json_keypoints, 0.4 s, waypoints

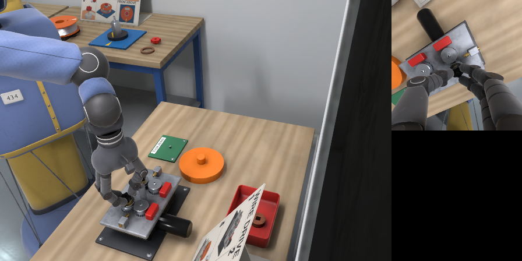R 800 50 123, 0 1 -100, -5 -100 -1, 11, tips 0 -18 176, 15 15 179, -15 15 178. Base. Camera 1440 -158 809, -65 45 -61, 61 79 -6
{"arm": {"points": [800.1, 49.3, 242.6, 800.8, 65.5, 122.8, 799.4, 34.7, 122.6], "thumb": [0.0, -18.0, 176.2], "index": [15.2, 15.5, 179.0], "middle": [-15.2, 15.3, 178.0]}, "base": [0.0, 0.0, 0.000]}

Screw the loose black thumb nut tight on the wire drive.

{"arm": {"points": [804.5, 51.3, 238.6, 811.2, 57.8, 118.5, 797.2, 43.6, 118.6], "thumb": [0.0, 12.4, 159.4], "index": [15.2, -12.4, 165.2], "middle": [-15.2, -9.2, 166.1]}, "base": [0.1, 0.0, 0.001]}
